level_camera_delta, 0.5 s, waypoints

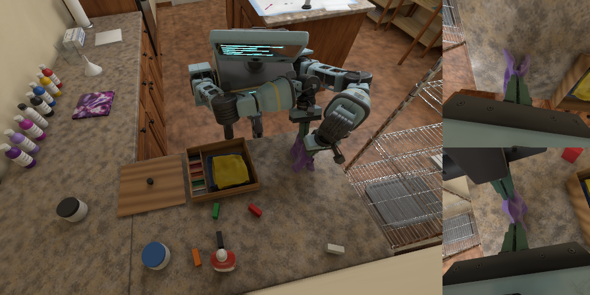R 300 697 530, 6 87 -48, -99 0 -12, 3. L 312 701 452, -2 98 18, -99 0 -12, 3. Base. Camera 1763, -4 82 57, 100 5 0

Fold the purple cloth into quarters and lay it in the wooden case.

R499495499500500500497 L499495499500500500499 B500500500
